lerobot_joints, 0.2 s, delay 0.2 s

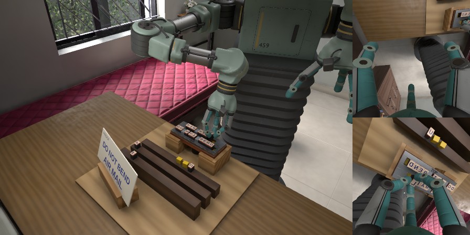R joints 88 35 -103 131 -147 108 -3, 405 -156 128, 22 -12 -97, -39 -92 2, 11, tips 0 -8 147, 15 7 149, -15 6 148. L joints 115 29 -97 102 -103 111 -54, 462 111 344, 0 0 -100, 0 -100 0, 142, tips 0 82 147, 71 -41 147, -71 -41 147. Torso joints 404. Base. Camera 1075 -82 659, -78 -24 -58, -30 95 0
{"right_j1.pos": 87.8, "right_j2.pos": 35.3, "right_j3.pos": -102.9, "right_j4.pos": 131.5, "right_j5.pos": -147.3, "right_j6.pos": 108.1, "right_j7.pos": -3.2, "right_grip.pos": 8, "right_thumb_x.pos": 0.0, "right_thumb_y.pos": -8.1, "right_thumb_z.pos": 146.8, "right_index_x.pos": 15.1, "right_index_y.pos": 7.1, "right_index_z.pos": 148.9, "right_middle_x.pos": -14.6, "right_middle_y.pos": 6.1, "right_middle_z.pos": 148.3, "left_j1.pos": 115.1, "left_j2.pos": 28.8, "left_j3.pos": -96.9, "left_j4.pos": 102.0, "left_j5.pos": -103.4, "left_j6.pos": 110.6, "left_j7.pos": -53.7, "left_grip.pos": 100, "left_thumb_x.pos": 0.0, "left_thumb_y.pos": 82.0, "left_thumb_z.pos": 146.6, "left_index_x.pos": 71.1, "left_index_y.pos": -41.0, "left_index_z.pos": 146.5, "left_middle_x.pos": -71.1, "left_middle_y.pos": -41.0, "left_middle_z.pos": 146.5, "t1.pos": 404.3, "forward.pos": 0.0, "left.pos": 0.0, "turn_left.pos": 0.0}

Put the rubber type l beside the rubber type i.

{"right_j1.pos": 87.5, "right_j2.pos": 35.4, "right_j3.pos": -103.0, "right_j4.pos": 131.2, "right_j5.pos": -147.3, "right_j6.pos": 107.8, "right_j7.pos": -3.3, "right_grip.pos": 0, "right_thumb_x.pos": 0.0, "right_thumb_y.pos": -7.8, "right_thumb_z.pos": 146.7, "right_index_x.pos": 6.8, "right_index_y.pos": 5.9, "right_index_z.pos": 146.1, "right_middle_x.pos": -6.3, "right_middle_y.pos": 4.3, "right_middle_z.pos": 145.3, "left_j1.pos": 115.1, "left_j2.pos": 28.8, "left_j3.pos": -96.9, "left_j4.pos": 102.0, "left_j5.pos": -103.4, "left_j6.pos": 110.6, "left_j7.pos": -53.7, "left_grip.pos": 100, "left_thumb_x.pos": 0.0, "left_thumb_y.pos": 82.0, "left_thumb_z.pos": 146.6, "left_index_x.pos": 71.1, "left_index_y.pos": -41.1, "left_index_z.pos": 146.5, "left_middle_x.pos": -71.1, "left_middle_y.pos": -41.0, "left_middle_z.pos": 146.5, "t1.pos": 404.3, "forward.pos": 0.0, "left.pos": 0.0, "turn_left.pos": 0.0}
